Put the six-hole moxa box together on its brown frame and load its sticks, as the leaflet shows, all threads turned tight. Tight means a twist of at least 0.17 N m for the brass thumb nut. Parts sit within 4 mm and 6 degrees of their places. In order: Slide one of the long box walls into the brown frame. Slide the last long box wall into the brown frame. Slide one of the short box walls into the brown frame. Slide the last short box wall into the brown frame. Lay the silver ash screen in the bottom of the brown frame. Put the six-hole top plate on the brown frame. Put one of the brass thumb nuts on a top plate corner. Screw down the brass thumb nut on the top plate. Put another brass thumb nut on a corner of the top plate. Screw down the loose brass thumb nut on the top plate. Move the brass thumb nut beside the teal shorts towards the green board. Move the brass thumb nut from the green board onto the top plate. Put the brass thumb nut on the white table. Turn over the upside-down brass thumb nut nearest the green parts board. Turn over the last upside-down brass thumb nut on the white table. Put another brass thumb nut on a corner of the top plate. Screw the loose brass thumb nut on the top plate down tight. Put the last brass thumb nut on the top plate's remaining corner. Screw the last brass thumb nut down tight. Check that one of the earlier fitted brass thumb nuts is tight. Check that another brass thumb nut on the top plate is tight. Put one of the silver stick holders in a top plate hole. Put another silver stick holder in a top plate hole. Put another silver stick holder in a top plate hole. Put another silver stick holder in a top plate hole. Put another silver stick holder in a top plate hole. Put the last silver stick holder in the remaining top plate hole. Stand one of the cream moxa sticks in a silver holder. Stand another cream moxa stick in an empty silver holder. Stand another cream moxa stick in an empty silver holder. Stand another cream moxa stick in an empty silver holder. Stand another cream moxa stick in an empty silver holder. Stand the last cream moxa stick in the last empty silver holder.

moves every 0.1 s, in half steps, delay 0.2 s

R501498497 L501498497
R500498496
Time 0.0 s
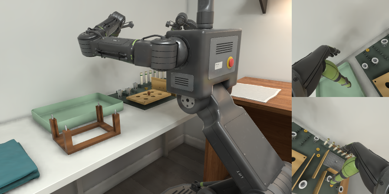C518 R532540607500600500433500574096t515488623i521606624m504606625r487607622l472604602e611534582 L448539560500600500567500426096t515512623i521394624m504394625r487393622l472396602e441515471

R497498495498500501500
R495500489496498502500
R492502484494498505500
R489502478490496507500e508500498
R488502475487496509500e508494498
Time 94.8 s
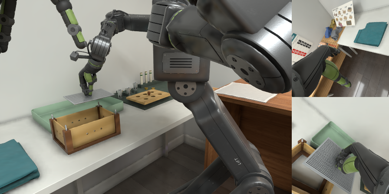C518 R433566463500600498429501570004t515537624i523553625m506559625r490543556l478542551e462494522 L457506332500600500599500511096t515512623i521394624m504394625r487393622l472396602e532506310

R496534451e491548449 Le500502500
R500534482e497548481
R501518497e500530491
Re500510496
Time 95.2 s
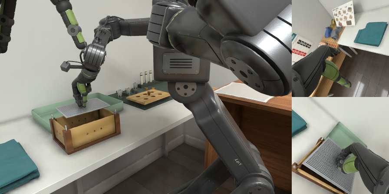C518 R432572447500600497429502570004t515537624i523553625m506559625r490543556l478542551e457502505 L457506332500600500599500511096t515512623i521394624m504394625r487393622l472396602e532507310

hold
hold
R501498502500502500500
hold
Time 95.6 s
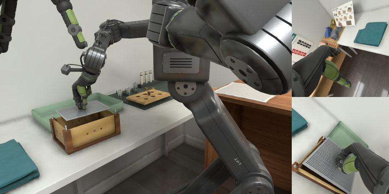C518 R431574447500600497429502570004t515537624i523553625m506559625r490543556l478542551e457505504 L457506332500600500599500511096t515512623i521394624m504394625r487393622l472396602e532507310

R502508504499498498500
R502520504496494497500
R502526504496494497500
R502526504496494497500
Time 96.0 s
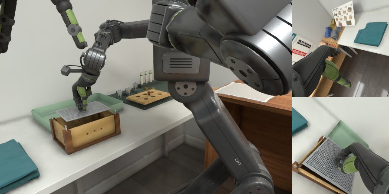C518 R431576447501600496428503569004t515537624i523553625m506559625r490543556l478542551e458507505 L457506332500600500599500511096t515512623i521394624m504394625r487393622l472396602e532507310

R501518502
R501512502
R503512501
R503514501
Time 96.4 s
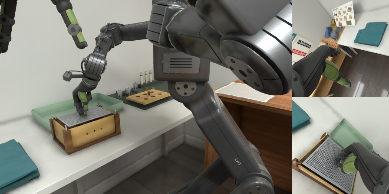C518 R431580448502600495426505567004t515537624i523553625m506559625r490543556l478542551e458509506 L457505332500600500599500511096t515512623i521394624m504394625r487393622l472396602e532507310

R501510502
R501502502
hold
hold
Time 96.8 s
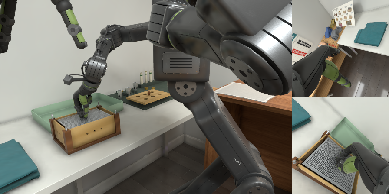C518 R431583448502600495426505567004t515537624i523553625m506559625r490543556l478542551e458511506 L457506332500600500599500511096t515512623i521394624m504394625r487393622l472396602e532507310

hold
hold
hold
R503496501
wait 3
R501516502e499504494
R501536502
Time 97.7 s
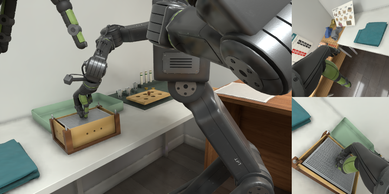C518 R432583447502600495426505567004t515537624i523553625m506559625r490543556l478542551e458511506 L457505332500600500599500511096t515512623i521394624m504394625r487393622l472396602e532507310

R503544501e505540493
R503546501e510552497
R502546504500500500500e510546497
R502546504e511544495
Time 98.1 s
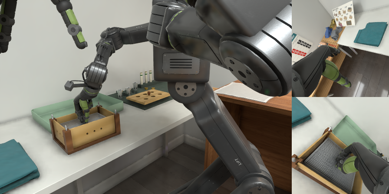C518 R432589447502600495426505567004t515537624i523553625m506559625r490543556l478542551e459515505 L457505332500600500599500511096t515512623i521394624m504394625r487393622l472396602e532507310

R503536501e511540495
R503526501e510532497
R501512502
R501502502
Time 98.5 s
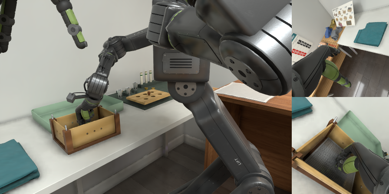C518 R432599447503600495426505567004t515537624i523553625m506559625r490543556l478542551e461525504 L457505332500600500599500511096t515512623i521394624m504394625r487393622l472396602e532507310

hold
hold
R501498502t499506498i500499499m500496498
R501496502t500499500i500499500m500499500
Rt500498500i500502500m500502500
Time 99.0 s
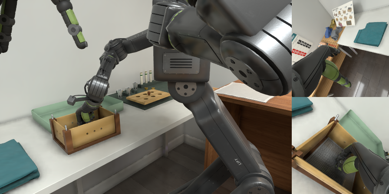C518 R432601448502600495426505567004t515537624i523553625m506559625r490543556l478542551e462527504 L457505332500600500599500511096t515512623i521394624m504394625r487393622l472396602e532507310

Rt500496500i500504500m500504500
Rt500492500i501511501m500509500r500499502l500499501
Ri500512500m500508500r500500504l501498505
Ri500508500m500503500r500499505l500499504
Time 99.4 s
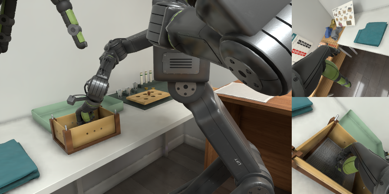C518 R432601448502600495426505567014t515532624i524558625m506563625r490543556l478542551e462527504 L457505332500600500599500511096t515512623i521394624m504394625r487393622l472396602e532507310

Rt500499500r500499503l501498504
R503494501r500497504l500499504
R503472501l501499504
R501446502r500499503
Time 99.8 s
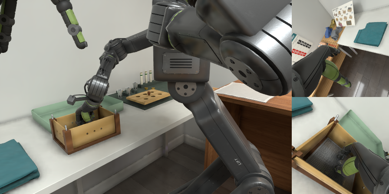C518 R432600448502600495426505567024t515527624i524566625m506567625r490541562l479539556e462527505 L457505332500600500599500511096t515512623i521394624m504394625r487393622l472396602e532507310

R499426503r500500502
R500418504t500496500i500504501m500504501r500500502l500500501e490454512
R501420524500492500500e494448534
R499430547500486500500i500503500m500503500e503452556
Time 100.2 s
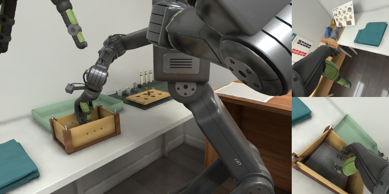C518 R432588448502600495426505567024t515527624i524566625m506567625r490540565l479539559e461522506 L457505332500600500599500511096t515512623i521394624m504394625r487393622l472396602e532507310

R499450576500478500500e517454585
R500468596500472500500
R504482603500468500500
R506488604501466502500
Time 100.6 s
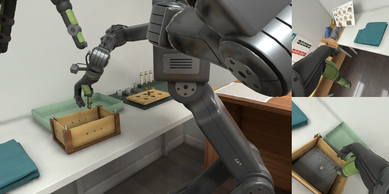C518 R431575460502600495418504557031t515524624i524570625m506570625r490540566l479539560e462511519 L457505332500600500599500511096t515512623i521394624m504394625r487393622l472396602e532507310

R510492602499466503500e577472611
R514494602498464501500e588470602
R518496600500464500500
R523498596500464500500
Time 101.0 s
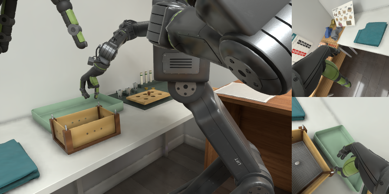C518 R432573483501600496406503534032t515524624i524570625m506570625r490540566l479539560e475505545 L457505332500600500599500511096t515512623i521394624m504394625r487393622l472396602e532507310

R526500594499464503500
R529504591499464503500e612486556
R532504587500464500500
R534504583500464500500
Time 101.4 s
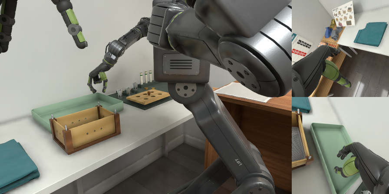C518 R437573504501600496400501506032t515524624i524570625m506570625r490540566l479539560e499501564 L457505332500600500599500511096t515512623i521394624m504394625r487393622l472396602e531508310

R541506578500464500500
R543506575501464502500
R545508569501464502500
R546508567500464500500
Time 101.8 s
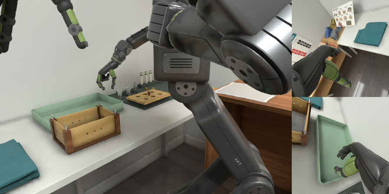C518 R445574522500600497402500479032t515524624i524570625m506570625r490540566l479539560e523499572 L457505332500600500599500511096t515512623i521394624m504394625r487393622l472396602e532507310

R551508564500464500500
R557510561500462500500
R562512554500462500500
R565512551500462500500
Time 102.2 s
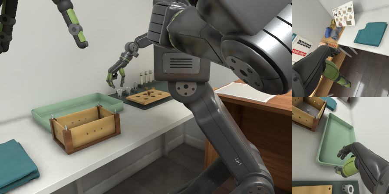C518 R457576538499600498412499452032t515523624i524570625m506570625r490540566l479539560e545502572 L457505333500600500599500511096t515512623i521394624m504394625r487393622l472396602e532507310

R569512549500462500500
R571512545500462500500
R576514541502462499500
R578516537502462499500
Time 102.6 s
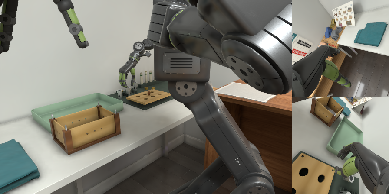C518 R470579548499600499426499432032t515523624i524570625m506570625r490540566l479539560e555504571 L457505333500600500599500511096t515512623i521394624m504394625r487393622l472396602e532507310

R584520535500464500500
R584522530500464500500
R569522522502470499500
R550520516502478499500
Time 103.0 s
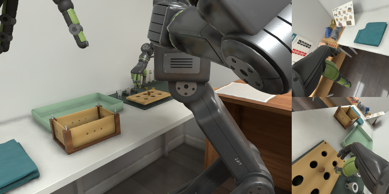C518 R489583557499600500448499415032t515523624i524570625m506570625r490540566l479539560e565506567 L457505333500600500599500511096t515512623i521394624m504394625r487393622l472396602e532507310

R529514508501488497500
hold
hold
hold
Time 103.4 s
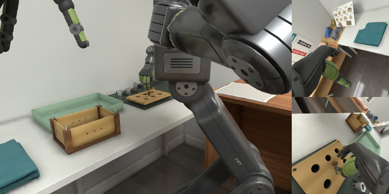C518 R498587560499600501460500408032t515523624i524570625m506570625r490540566l479539560e569506565 L457505333500600500599500511096t515512623i521394624m504394625r487393622l472396602e532507310

R497498499500500500500
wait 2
R496500500
hold
R496500500
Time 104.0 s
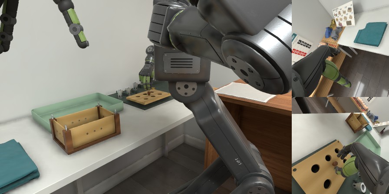C518 R498587559499600501460500408032t515523624i524570625m506570625r490540566l479539560e569506565 L457505333500600500599500511096t515512623i521394624m504394625r487393622l472396602e532507310

hold
hold
R497510499
R495522498
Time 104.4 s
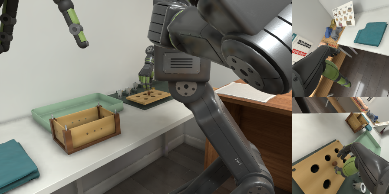C518 R498587559499600501460500408032t515523624i524570625m506570625r490540566l479539560e569506566 L457505333500600500599500511096t515512623i521394624m504394625r487393622l472396602e532507310

R496528500
R498528501e482490509
R500528500e476490510
R500526500e480490510
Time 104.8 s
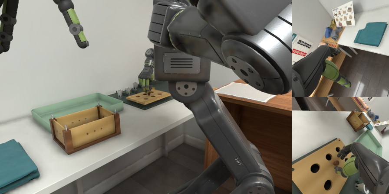C518 R497592559499600501460501408032t515523624i524570625m506570625r490540566l479539560e566506567 L457505333500600500599500511096t515512623i521394624m504394625r487393622l472396602e532507310

R497514499e488496503
hold
hold
R500500500t500506500i500496500m500496500
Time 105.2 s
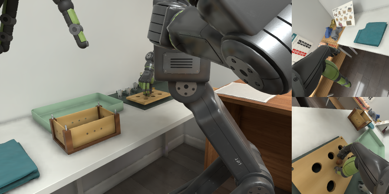C518 R497596559499600501460501408032t515523624i524570625m506570625r490540566l479539560e562504568 L457505333500600500599500511096t515512623i521394624m504394625r487393622l472396602e532507310

hold
Rt500506500i500496500m500495500
Rt500505500i500495500m500495500
R498498501498500501500t500504500m500495500
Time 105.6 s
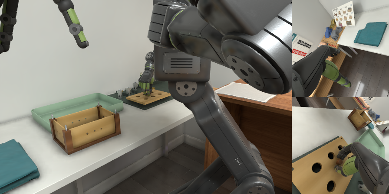C518 R497596559499600501460501408022t515529625i524566625m506566625r490540566l479539560e562504568 L457505333500600500599500511096t515512623i521394624m504394625r487393622l472396602e532507310

Rt500502500i500495500m500495500
Rt500499500i500495500m500495500
Ri500495500m500495500
Ri500495500m500495500
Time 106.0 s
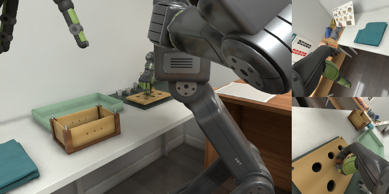C518 R497596559499600500460500408015t515531625i524561625m506561625r490540566l479539560e562504568 L457505333500600500599500511096t515512623i521394624m504394625r487393622l472396602e532507310

Rt500505499i499499499m500499499
Rt501512497i499497498m500497498r500501498l500501498
Rt502518495i499494498m500495497r500500497l501500497
Rt502518494i499492497m500493496r500500497l501500497
Ri498491497m500492496r500500497l501501497
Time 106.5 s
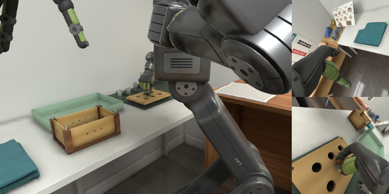C518 R497596559499600500460500408011t515532624i524558625m506558625r490540565l479539559e562504568 L457505333500600500599500511096t515512623i521394624m504394625r487393622l472396602e532507310

Rr500500497l501500497
Rt501516495i498491497r500500497l500500498
Rr500500497l500500498
R497496499
R496476497m499493497r500501498l500501498
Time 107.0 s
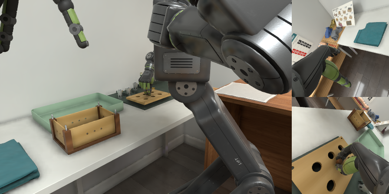C518 R497596559499600500460500408009t515533624i524558625m506557624r491540560l479539554e562504568 L457505333500600500599500511096t515512623i521394624m504394625r487393622l472396602e532507310

R493450490
R480436468
R466432443r499501499l500501499
R454440429
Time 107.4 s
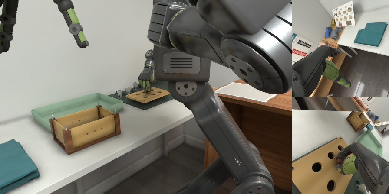C518 R497591558499600500460500408009t515533624i524558625m506557624r491541558l479540552e565504567 L457505333500600500599500511096t515512623i521394624m504394625r487393622l472396602e532507310

R448452421500502500500
R445462416r500501499l500501499
R445468416
R446472413
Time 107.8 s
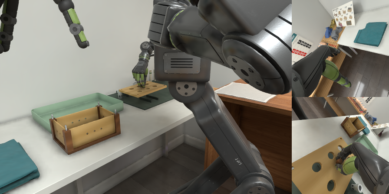C518 R488578543499600500459500409009t515533624i524558625m506557624r490541557l478541552e564503568 L457505333500600500599500511096t515512623i521394624m504394625r487393622l472396602e532507310

R446476413500502500500
R445478411
R445480411498502501500
R443482412e400490505 Le500498500
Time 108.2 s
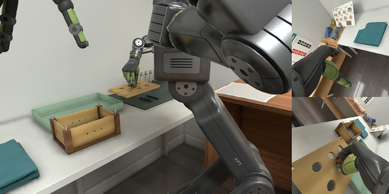C518 R476572524499600500459500409009t515533624i524558625m506557624r490542556l478542551e551503571 L457505333500600500599500511096t515512623i521394624m504394625r487393622l472396602e532507310

R443484412e392486497
R446486413500502500500i497490496m500494498r500501500e390486489
R448488412e387490478
R445488411498502501500e390490471
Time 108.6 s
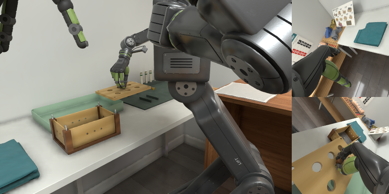C518 R464569504499600499459499409009t515534624i524558625m505557624r490542556l478542551e528501572 L457505333500600500599500511096t515512623i521394624m504394625r487393622l472396602e532507310

R445490411e392490462
R446494413499502503500e397492453
R444494414e401496444
R445496411498502501500e407498438
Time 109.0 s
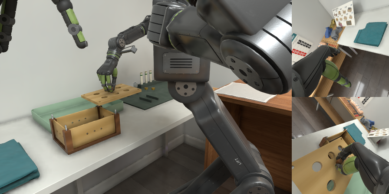C518 R453567484500600499458499409009t515533624i523558625m505557625r490543556l478542551e503499566 L457505332500600500599500511096t515512623i521394624m504394625r487393622l472396602e532507310

R446500413 Le503498501
R447504415500502500500
R449506418
R460516437
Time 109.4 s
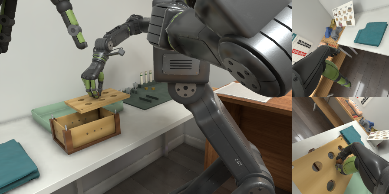C518 R441567463500600498457498410009t515533624i523558625m505557625r490543556l478542551e482498552 L457506332500600500599500511096t515512623i521394624m504394625r487393622l472396602e532507310

R473518458499502503500
R489512481
hold
Rt500516494
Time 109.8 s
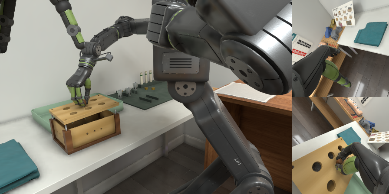C518 R432570448500600498456499410009t515533624i523558625m505557625r490543556l478542551e470501538 L456506332500600500599500511096t515512623i521394624m504394625r487393622l472396602e532507310

R502496504
hold
hold
hold
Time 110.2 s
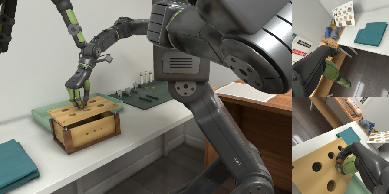C518 R431571448500600498456498410009t515533624i523558625m505557625r490543556l478542551e470502538 L457505333500600500599500511096t515512623i521394624m504394625r487393622l472396602e532507310

R504496505
hold
hold
hold
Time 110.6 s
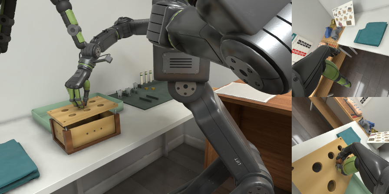C518 R431571448500600498456498410009t514533624i523558625m505557625r490543556l478542551e470502538 L457506332500600500599500511096t515512623i521394624m504394625r487393622l472396602e532507310

hold
R503498501497500504500
R504500503494500505500
R504504505
